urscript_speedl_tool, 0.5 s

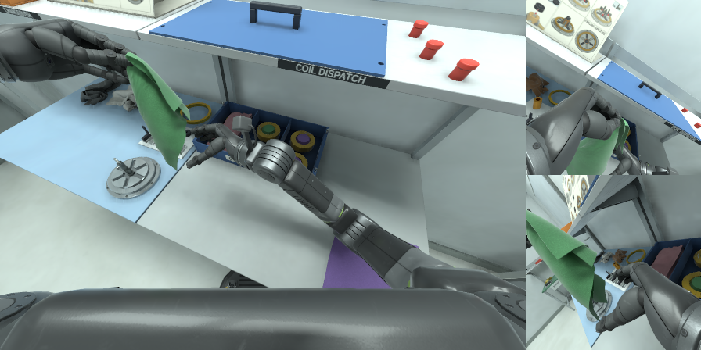R -175 335 308, -94 32 -9, -9 0 100, 95, tips 15 -8 124, 21 102 125, 4 102 126, -12 102 122, -28 101 104. L -232 141 328, 92 37 12, 13 0 -99, 0, tips 17 -43 122, 22 -52 126, 4 -44 124, -12 -47 122, -27 -49 109. Base. Head 0 54. Camera 575, 0 83 55, 100 0 0

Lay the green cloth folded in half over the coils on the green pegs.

speedl(in_tool([0.017, -0.010, 0.015, -0.01, 0.10, 0.00]), a=5) # right
rq_move(4) # right
set_thumb([0.000, 0.000, 0.000]) # right
set_index([0.000, 0.000, 0.000]) # right
set_middle([0.000, 0.000, 0.000]) # right
set_ring([0.000, 0.000, 0.000]) # right
set_little([0.000, 0.000, 0.000]) # right
speedl(in_tool([0.018, 0.000, -0.007, 0.00, 0.00, 0.00]), a=5) # left
rq_move(254) # left
set_thumb([0.000, 0.000, 0.000]) # left
set_index([0.000, 0.000, 0.000]) # left
set_middle([0.000, 0.000, 0.000]) # left
set_ring([0.000, 0.000, 0.000]) # left
set_little([0.000, 0.000, 0.000]) # left
set_base([0.000, 0.000, 0.000])
set_head([0.00, 0.00])
